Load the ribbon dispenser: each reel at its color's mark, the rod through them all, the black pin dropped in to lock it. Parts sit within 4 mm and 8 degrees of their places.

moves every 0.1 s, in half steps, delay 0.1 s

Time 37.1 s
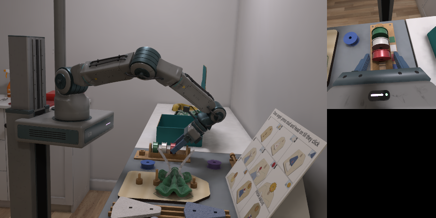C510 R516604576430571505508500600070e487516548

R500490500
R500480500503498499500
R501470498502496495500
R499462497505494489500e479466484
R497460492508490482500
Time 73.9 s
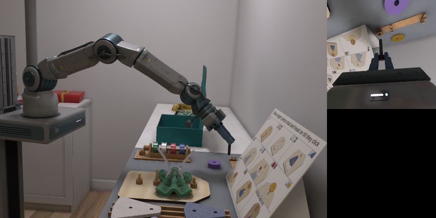C510 R567581540567570475536500593016e450501566

R409450547500490500500e447392551
R408456549500490500500e450402570
R407460548499490502500e454412594
R404464549501490503500e455424602
R405464548500490500500e449434591
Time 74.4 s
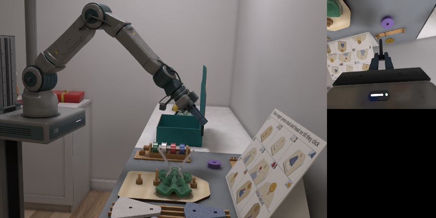C510 R542568552569570481527500596016e436473583

R401470546499490502500e442442573
R400478548499490502500e436450555
R401486550500490500500
R401498550500490500500
R404510549497490501500
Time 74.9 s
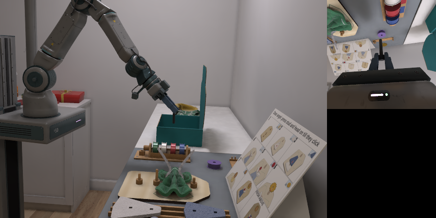C510 R515561564570570487518500598016e420457602

R409526547497488501500
R415544543499488502500
R430564535500490500500
R444580528500492500500
R462586521e579546528
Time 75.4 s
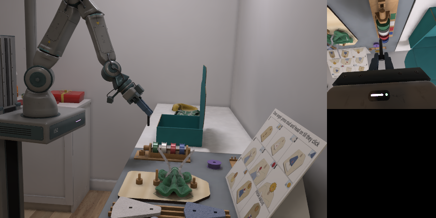C510 R491570576571570493509500600016e414454608

R475582511e586558527
R487570505500498500500
R495554502
R500532500
R499518502
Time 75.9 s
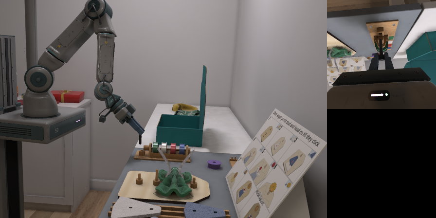C510 R485590579571570495507500600016e433467613

hold
R500502500
hold
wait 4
R503500499
R505502498
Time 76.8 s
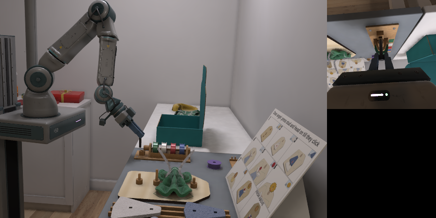C510 R485592579571570495507500600016e436470614

R509508500
R511510500497500501500
R509512500
R505514498
R503516499
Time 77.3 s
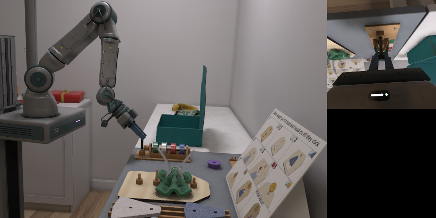C510 R487594579571571494507501600016e438472614

R500516500
R500516500
R500516500
R500514500
R500508500
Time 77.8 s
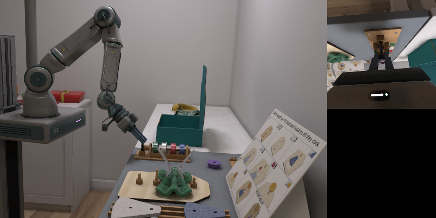C510 R487598579571570494507501600016e442476615

R498504499
hold
R500500500
hold
hold
R500500500500500500531
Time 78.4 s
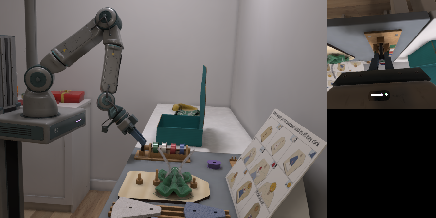C510 R487600579571570494507501600016e443477615

hold
hold
hold
hold
hold
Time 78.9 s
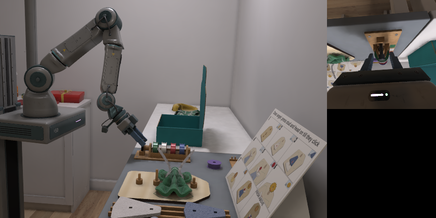C510 R487600579571570494507501600047e443477615

R500498500500500500503
R498494499
R496478498
R494456499e461460500
R493434501e437440499
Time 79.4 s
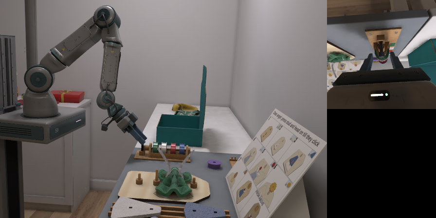C510 R487596578571570494507501600050e441475614

R495418502e414426491
R496422500e414432486
R496442498
R500468500
R502488501
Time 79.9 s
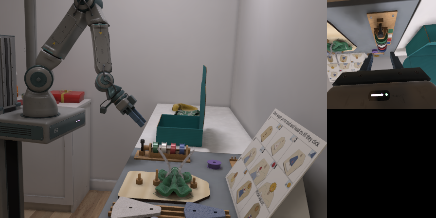C510 R485579579571570494507501600050e422459612

hold
R500500500
hold
hold
hold
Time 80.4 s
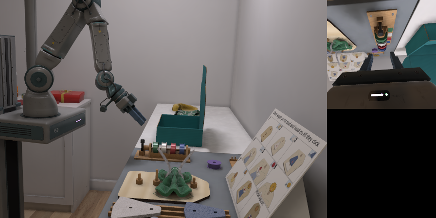C510 R485578579571570494507501600050e420458611

hold
hold
hold
hold
hold
